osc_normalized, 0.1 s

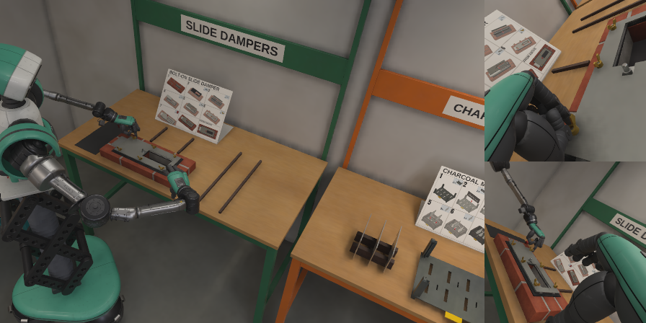R 475 -300 238, -1 65 -76, 0 76 65, 96, tips 15 -8 124, 21 102 125, 4 103 125, -13 103 121, -27 98 105. L 480 264 72, 27 -20 -94, -89 31 -33, 0, tips 21 -44 80, 16 -52 126, 6 -44 75, -10 -40 66, -22 -39 59. Base. Camera 120 -1430 1397, 39 64 -66, 88 -46 8

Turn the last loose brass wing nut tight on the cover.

[0.000, 0.000, 0.000, 0.000, 0.000, 0.000, -1.00, 0.000, 0.000, 0.000, 0.000, 0.000, 0.000, 0.000, 0.000, 0.000, 0.000, 0.000, 0.000, 0.000, 0.000, 0.000, -0.044, -0.004, -0.003, 0.000, 0.000, 0.000, 1.00, 0.000, 0.000, 0.000, 0.007, 0.013, -0.002, 0.000, 0.000, 0.000, 0.000, 0.000, 0.000, 0.000, 0.000, 0.000, 0.000, 0.000, 0.000]
